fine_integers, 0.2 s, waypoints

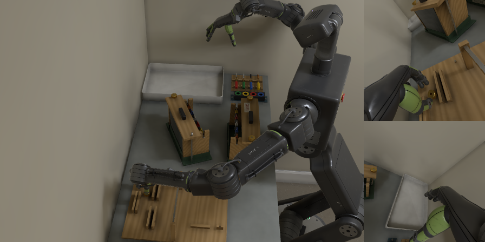R 470 -247 330, 0 0 -100, 100 1 0, 96, tips 15 -12 123, 21 106 124, 4 106 125, -13 107 122, -28 104 102. L 518 410 54, 1 -1 -100, -52 86 -1, 31, tips 15 -24 124, 24 -70 126, 7 -71 125, -10 -40 66, -21 -39 59. Base. Camera -61 1376 1390, 30 -68 -67, -92 -40 -1
47029,-24668,32954,-22115,-22296,52,9600,1494,-1203,12307,2111,10564,12424,395,10633,12532,-1255,10668,12163,-2815,10436,10223,51823,41045,5428,-8421,30232,-129,3135,1500,-2397,12403,2381,-7011,12582,690,-7053,12500,-964,-4020,6641,-2070,-3905,5928,0,0,0

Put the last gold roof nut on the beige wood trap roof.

46983,-24676,32964,-22113,-22294,39,9600,1492,-1200,12307,2112,10562,12425,393,10631,12533,-1256,10666,12164,-2816,10434,10224,51774,41138,5390,-8302,30301,-1,3166,1511,-2356,12409,2378,-7011,12584,586,-7046,12500,-1008,-3953,6585,-2041,-3905,5907,14,7,0
